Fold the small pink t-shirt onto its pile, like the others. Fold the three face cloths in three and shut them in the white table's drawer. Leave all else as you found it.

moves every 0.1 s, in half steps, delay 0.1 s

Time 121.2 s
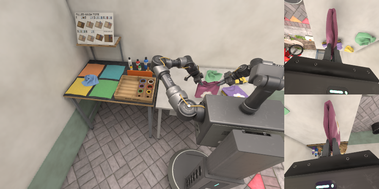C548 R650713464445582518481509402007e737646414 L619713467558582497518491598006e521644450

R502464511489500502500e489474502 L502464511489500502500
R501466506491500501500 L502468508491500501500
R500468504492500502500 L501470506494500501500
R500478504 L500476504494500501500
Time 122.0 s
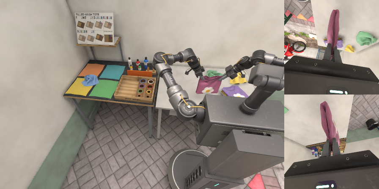C548 R650703466444582511481500402007e734640414 L619703470557582490518500598006e523639450

R500500500
L500500500498500501500
L500500500
hold
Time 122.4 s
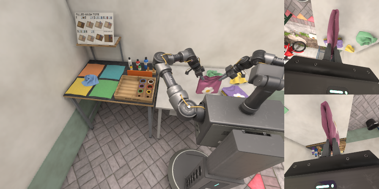C548 R650703466444582511481500402007e734640415 L619703470556582490518500598006e523639450

hold
hold
hold
hold
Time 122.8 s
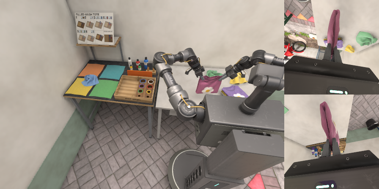C548 R650703466444582511481500402007e734640415 L619703470556582490518500598006e523639450

hold
hold
hold
hold
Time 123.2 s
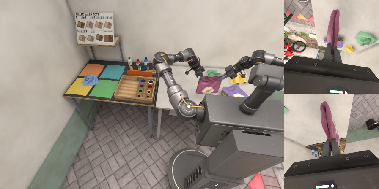C548 R650703466444582511481500402007e734640415 L619703470556582490518500598006e523639450

hold
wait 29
B500500499
B500500495
B501500486
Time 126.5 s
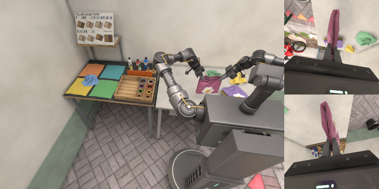C548 R650703466444582511481500402007e734640414 L620703470556582489519500598006e524639450

B502500474
R504500500 L504500500 B503500462
R506500499 B504500451
B505500441
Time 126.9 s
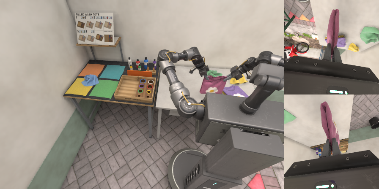C548 R664703463445582517471500404007e742640402 L634703470555582484528500596006e536639460

L503498498 B505500433
L503498498500502500500 B505500428
B506500424
R501500497 B507500421
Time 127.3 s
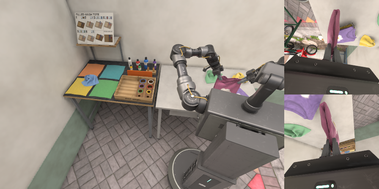C548 R691703452450582527452500412007e754640376 L663703465550582472548500588006e565639476

R502500499 B507500419
B506500421
L499500498 B506500422
B506500427
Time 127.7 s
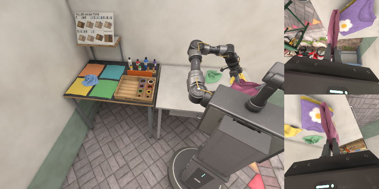C548 R717703433457582538433500426007e761640345 L693703452542582461567500574006e600639486

B505500435
B504500443
B504500452
R497498502 B503500463
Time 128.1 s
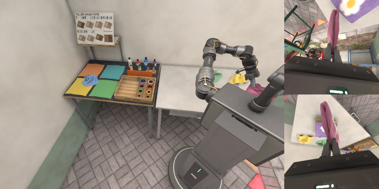C548 R733703416465582545421500439007e762640321 L713703439535582455579500561006e627639487

L497500502 B502500475
R497500502 B501500488
R495498503 L495498503 B505500497
B515500501
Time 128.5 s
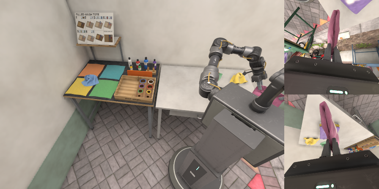C548 R737703411467582547418500442007e761640315 L717703435533582453582500558006e635639488

B530500501
R508506505 B544500499
B553500499
B557500499
